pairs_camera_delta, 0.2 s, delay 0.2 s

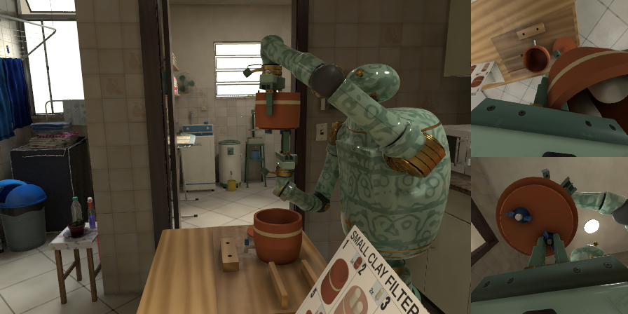R 183 -83 1193, 0 -99 -16, 11 16 -98, 17. L 122 -158 1126, 0 99 13, 41 -12 91, 10. Base. Camera 540, -2 -98 -18

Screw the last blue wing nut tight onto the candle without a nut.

R: position x=+1 y=+9 z=+1 rotation rx=-0.1 ry=+5.2 rz=+0.7 grip=-17 | L: position x=+1 y=-5 z=+0 rotation rx=+1.7 ry=+0.0 rz=-0.5 grip=-10 | base forward=+0 left=+0 turn_left=+0.0
